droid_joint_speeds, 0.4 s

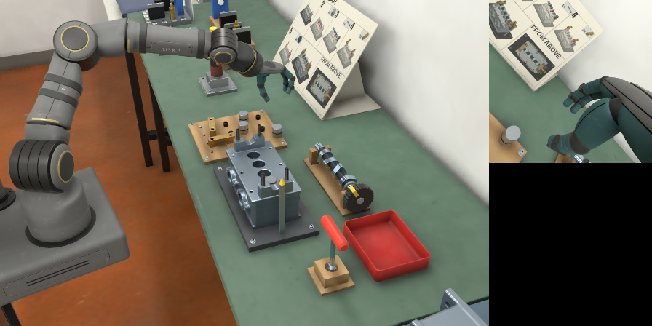R joints 126 -47 108 87 71 35 -33, 641 60 152, 20 1 -98, 98 -6 20, 44, tips 13 11 104, 20 67 105, 5 68 105. Torso joints 515. Base. Camera 54 -957 784, 35 73 -59, 89 -46 -4

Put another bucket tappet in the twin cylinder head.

[0.26, -0.41, 0.16, -0.44, -0.10, 0.27, 0.31, 0.46, 0.000, 0.000, 0.000, 0.000, 0.000, 0.000, 0.000, 0.000, 0.000, 0.000, 0.000, 0.000, 0.000]
